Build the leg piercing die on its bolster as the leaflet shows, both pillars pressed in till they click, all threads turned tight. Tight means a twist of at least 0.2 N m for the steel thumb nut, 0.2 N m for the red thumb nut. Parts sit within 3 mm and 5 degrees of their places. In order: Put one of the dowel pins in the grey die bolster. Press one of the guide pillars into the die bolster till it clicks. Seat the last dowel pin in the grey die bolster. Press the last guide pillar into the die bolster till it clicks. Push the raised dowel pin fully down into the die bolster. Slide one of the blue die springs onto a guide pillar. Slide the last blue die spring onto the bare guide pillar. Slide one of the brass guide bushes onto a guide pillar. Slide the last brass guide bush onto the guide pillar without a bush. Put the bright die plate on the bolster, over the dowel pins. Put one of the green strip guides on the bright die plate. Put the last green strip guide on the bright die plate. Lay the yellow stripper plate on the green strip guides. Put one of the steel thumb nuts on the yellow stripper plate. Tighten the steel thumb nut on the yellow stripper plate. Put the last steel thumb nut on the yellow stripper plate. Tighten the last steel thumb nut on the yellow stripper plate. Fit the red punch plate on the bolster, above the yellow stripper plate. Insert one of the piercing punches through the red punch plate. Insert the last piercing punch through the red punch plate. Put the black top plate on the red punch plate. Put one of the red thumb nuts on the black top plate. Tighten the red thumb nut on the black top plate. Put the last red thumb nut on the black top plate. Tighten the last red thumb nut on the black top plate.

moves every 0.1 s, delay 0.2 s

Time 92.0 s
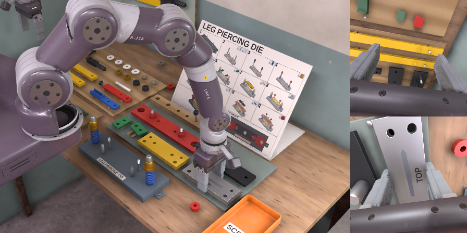C538 R523733472500600500429500430056e495613464 L370699626500600499430500571094e368591579

R479459510
R469462515
R462470520
R458477522
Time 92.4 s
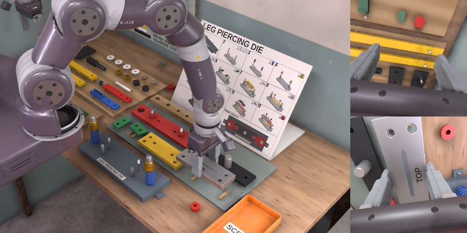C538 R517719476500600500428500430056e490601465 L371699626500600499430500571094e368591579

R457480523
R456483523
R455486523e471489516
R454490523e471493517
